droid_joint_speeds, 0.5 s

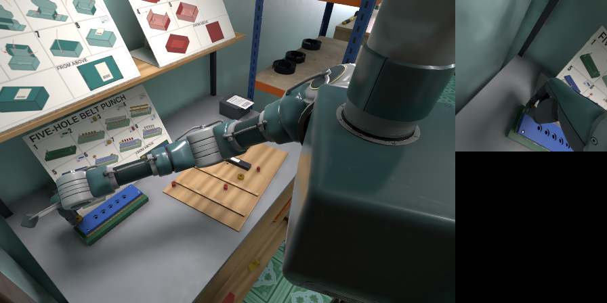R joints 49 12 -61 63 12 -69 71, 679 -33 73, 3 3 -100, 94 -35 1, 0, tips 16 43 123, 17 53 126, 6 43 70, -10 40 63, -22 39 56. Torso joints 813. Base. Camera 141 265 736, 20 -73 -66, -96 -29 3

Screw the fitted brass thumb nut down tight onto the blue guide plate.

[0.00, -0.01, 0.01, -0.01, -0.01, 0.03, 0.01, 1.00, 0.007, 0.055, -0.028, 0.012, -0.053, -0.032, 0.001, 0.001, -0.009, 0.000, 0.003, -0.009, 0.000, 0.001, -0.005, 0.000, 0.000, 0.000, -0.003]
